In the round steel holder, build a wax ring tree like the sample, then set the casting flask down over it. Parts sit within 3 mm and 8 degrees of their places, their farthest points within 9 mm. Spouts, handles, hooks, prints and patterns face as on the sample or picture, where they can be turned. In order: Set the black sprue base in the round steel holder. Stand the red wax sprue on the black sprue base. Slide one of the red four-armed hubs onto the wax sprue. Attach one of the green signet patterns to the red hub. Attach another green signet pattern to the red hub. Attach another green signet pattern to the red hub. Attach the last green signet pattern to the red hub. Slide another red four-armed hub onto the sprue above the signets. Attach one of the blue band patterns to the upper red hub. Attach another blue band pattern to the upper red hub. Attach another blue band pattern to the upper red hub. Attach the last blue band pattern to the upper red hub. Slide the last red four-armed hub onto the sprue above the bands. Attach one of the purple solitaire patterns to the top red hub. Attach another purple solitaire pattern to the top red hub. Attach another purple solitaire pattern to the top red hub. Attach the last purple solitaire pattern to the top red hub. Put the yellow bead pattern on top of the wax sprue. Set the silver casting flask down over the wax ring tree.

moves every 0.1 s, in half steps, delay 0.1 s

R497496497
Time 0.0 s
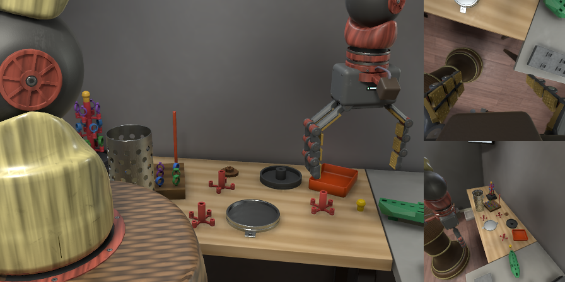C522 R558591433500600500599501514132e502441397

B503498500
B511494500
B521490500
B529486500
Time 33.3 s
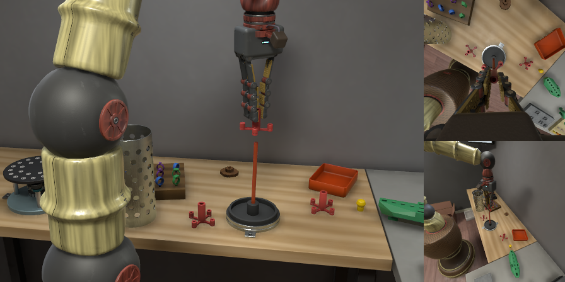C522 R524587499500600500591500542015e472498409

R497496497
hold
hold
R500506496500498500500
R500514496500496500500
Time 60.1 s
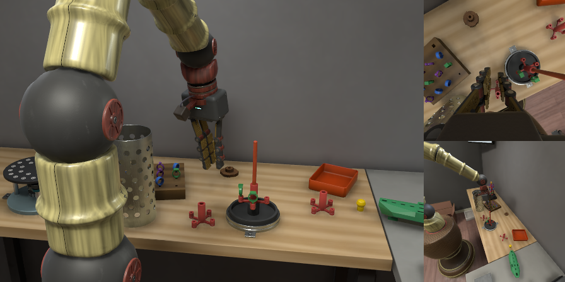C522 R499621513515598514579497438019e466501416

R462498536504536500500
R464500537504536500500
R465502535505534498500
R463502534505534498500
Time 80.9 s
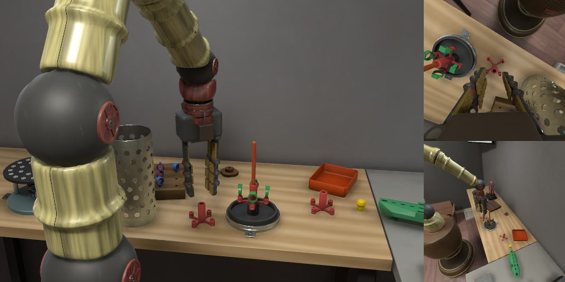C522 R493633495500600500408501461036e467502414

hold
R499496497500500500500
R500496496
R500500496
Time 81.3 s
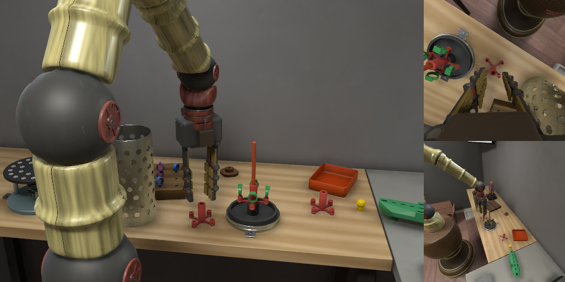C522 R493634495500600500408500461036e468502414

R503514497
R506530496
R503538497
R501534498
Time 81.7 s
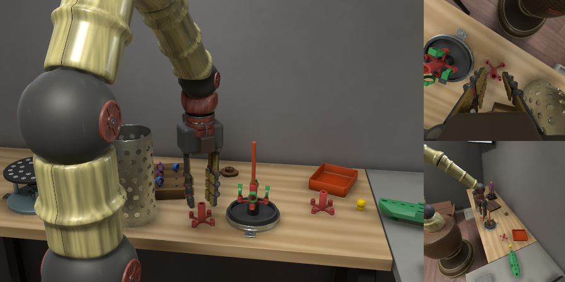C522 R494640495500600500408500461036e469504418

R501518498
hold
hold
R499496497500500500473
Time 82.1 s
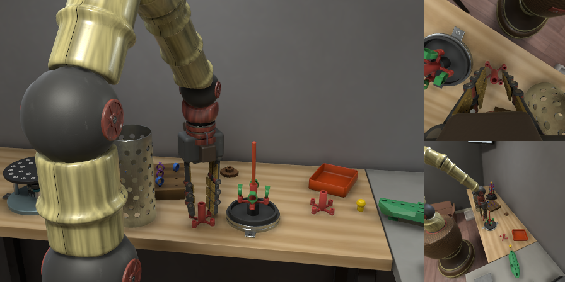C522 R494643495500600500408500461036e469505419

hold
hold
hold
hold
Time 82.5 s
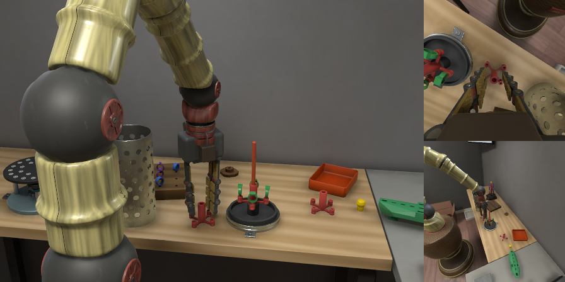C522 R494643495500600500408500461031e469505419

hold
hold
hold
hold
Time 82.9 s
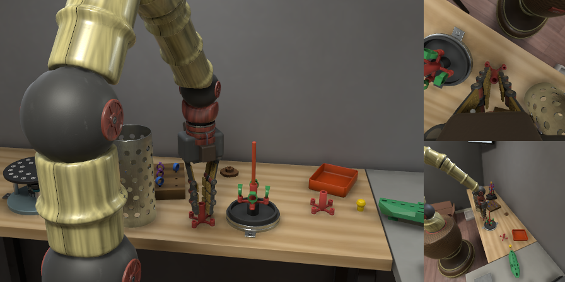C522 R494643495500600500408500461016e469505419

R499496497500500500493
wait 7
R501498498
hold
R501498498
hold
hold
R501478498
R503456497
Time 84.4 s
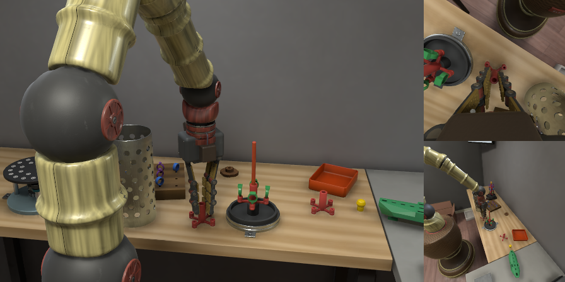C522 R494642495500600499408500461016e469504419

R512432499
R522418501
R529408504500506500500
R532404508500514500500
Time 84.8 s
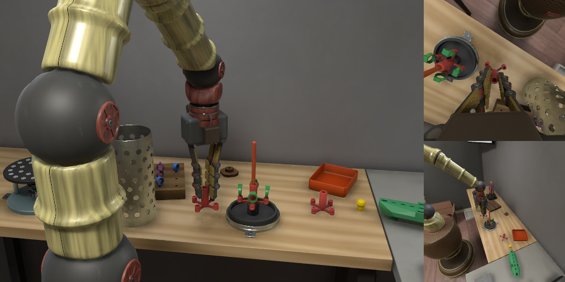C522 R497627495500600500408500461016e468501411

R531402509498518499500
R531404509498518499500
R534404507500520500500
R540406504500520500500
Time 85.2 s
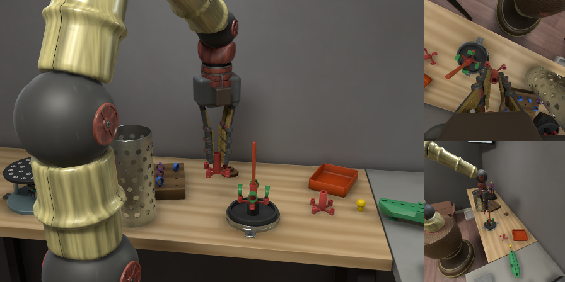C522 R505607498500600500403500474016e467498407

R552416501500518500500
R562428499498518499500
R561444496498516499500
R553460493501514498500
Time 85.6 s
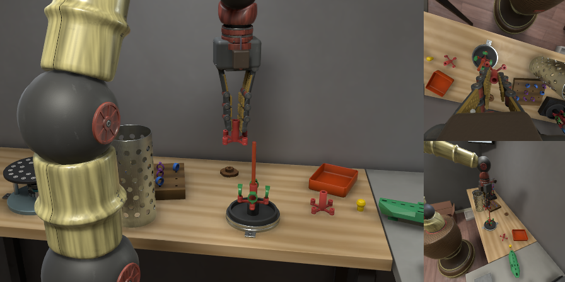C522 R516590498499600500401499488016e470498408

R543480493501510498500
R529494493
R513500495
R503498497
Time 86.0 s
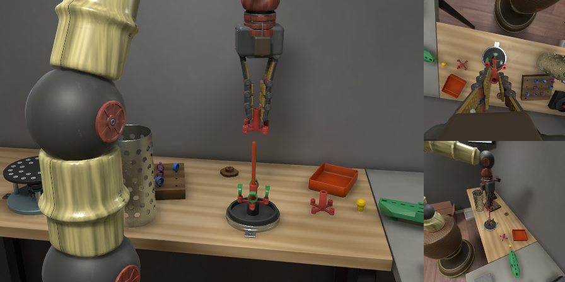C522 R525587497500600500400500494016e472498409

hold
hold
hold
R491506500500502500500
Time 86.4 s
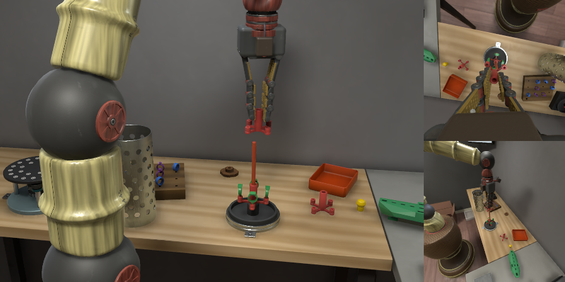C522 R525587497500600500400500493016e472498409

R483514503
R486520502500502500500
R494522499
R499520497
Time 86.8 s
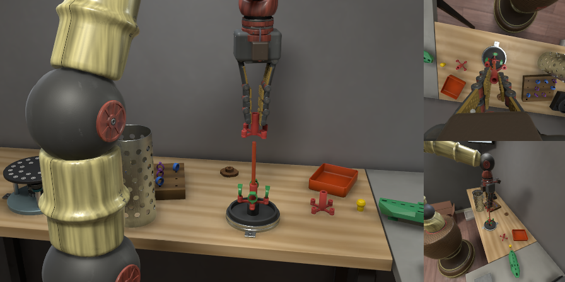C522 R523590498500600500400500495016e472498409

R499514497
R499510497
R499508497
R497508497
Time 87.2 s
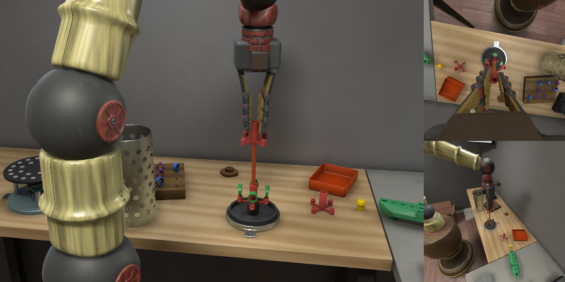C522 R523594498500600500400500495016e473499410

R497510497
hold
hold
hold
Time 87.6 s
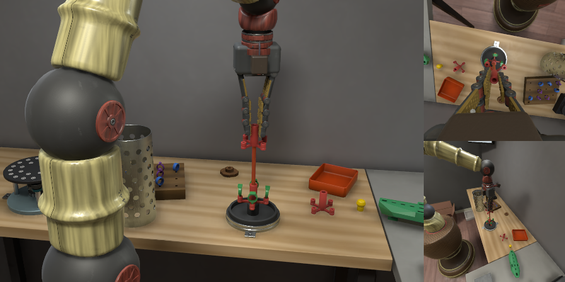C522 R523596498500600500400500495016e473499410

R499518497
R498536499
R500548500
R501552498
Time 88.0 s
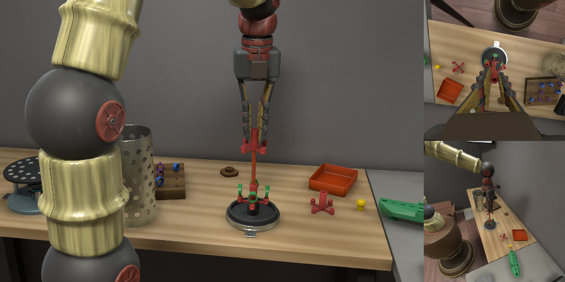C522 R523601498500600500400500495016e474500412

R499556497
R499556497
R499552497
R499548497
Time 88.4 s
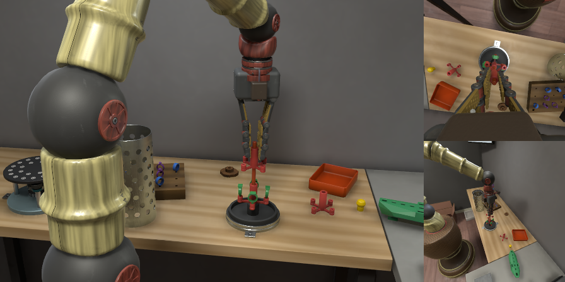C522 R524612498500600500400500495016e476502415

R499538497
R499528497
R499520497
R499518497
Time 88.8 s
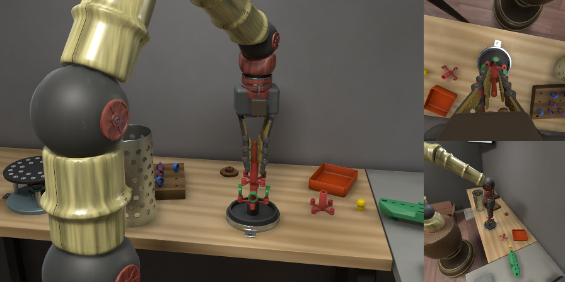C522 R524619498500600500400500495016e477503417

hold
hold
R499502497500500500514
R499500497
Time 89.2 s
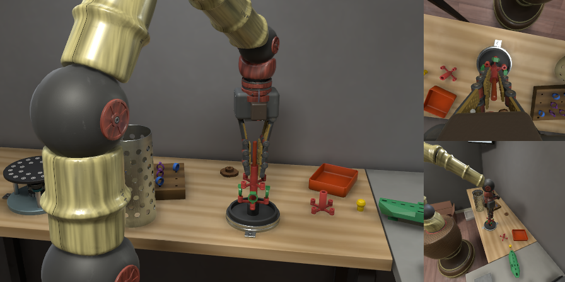C522 R524620498500600500400500495016e477503418

R499498497
hold
hold
hold
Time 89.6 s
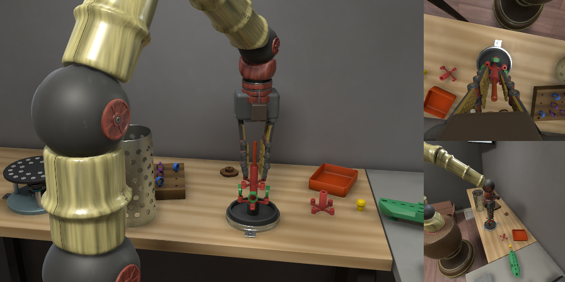C522 R524621498500600500400500495030e477503417

hold
hold
R499478497
R497460501
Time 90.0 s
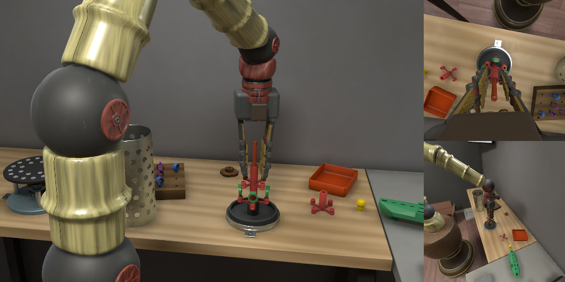C522 R524620498500600500400500495030e477503417

R493458515
R487472534
R474488554
R455498561500500500488
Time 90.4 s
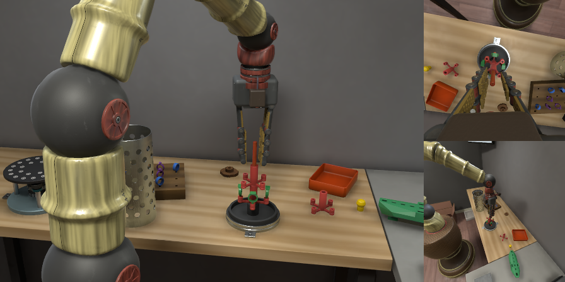C522 R522613504500600500400500495030e476503420

R432506555498498499500
R415510543498494499500
R407512533494486499500
R404514525487478499500
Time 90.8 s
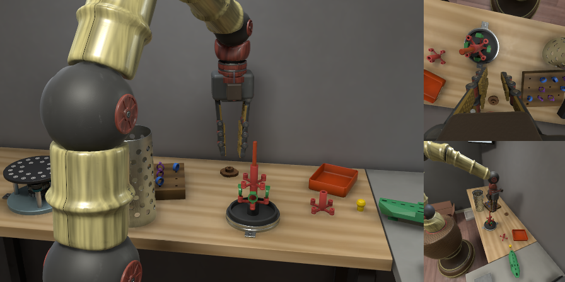C522 R507615516501600498400501492026e472505427

R403520520485474500500
R402522518485474500500
R404522514486474498500
R404522514486474496500
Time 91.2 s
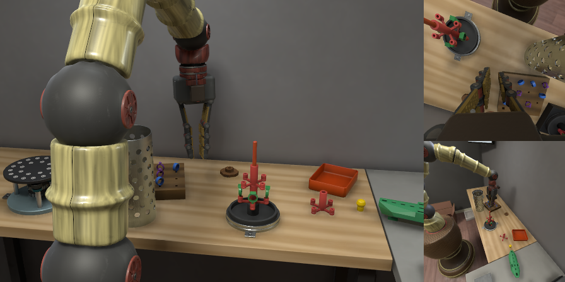C522 R486620521504599486404500473018e466509436

R404526514485474495500
R406530515486474496500
R417530515489476495500
R429528512489480495500
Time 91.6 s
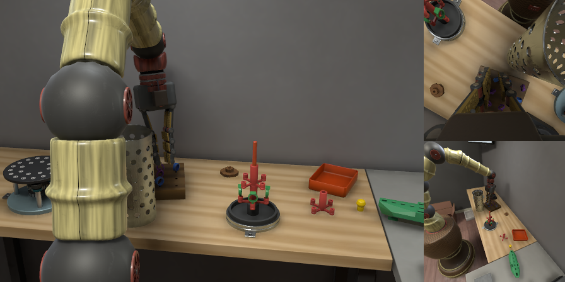C522 R465627525512597477411500454018e457514446

R453528507493488497500
R477528503498494499500
R492516499
hold
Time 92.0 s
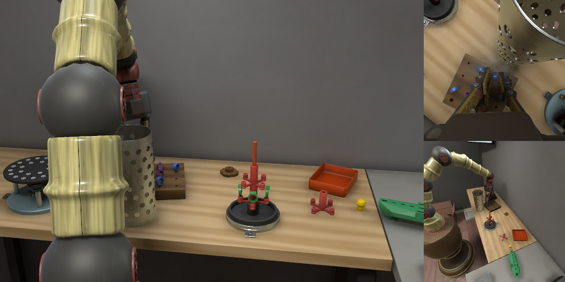C522 R456633526517595474415501447018e453518451

R503498497
hold
R503498499
hold
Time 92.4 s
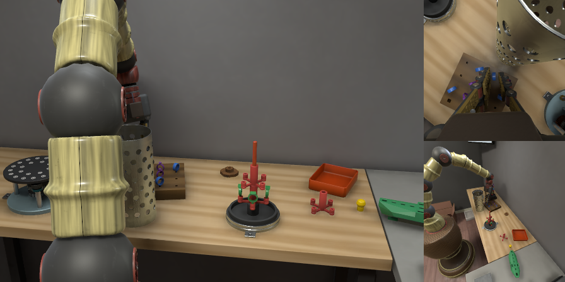C522 R456634526517595474415500447018e453518451

R503496499
hold
R503496499
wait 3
R502508496
